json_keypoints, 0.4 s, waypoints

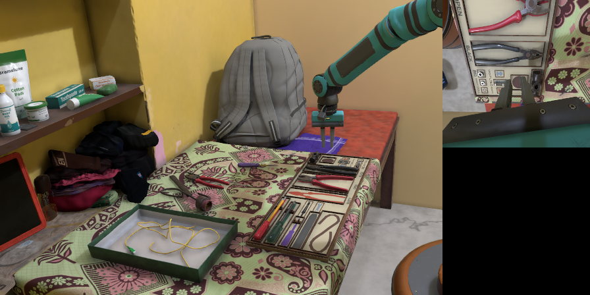R 244 -618 98, 0 1 -100, 90 -43 -1, 18. Base. Camera 931 830 725, -18 -91 -36, -97 23 -8
{"arm": {"points": [244.5, -618.8, 218.3, 226.7, -609.9, 98.5, 261.3, -626.4, 98.2]}, "base": [0.0, 0.0, 0.000]}

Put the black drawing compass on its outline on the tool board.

{"arm": {"points": [409.8, -665.5, 218.0, 390.2, -663.5, 98.0, 429.8, -667.0, 98.0]}, "base": [0.0, 0.1, 0.000]}
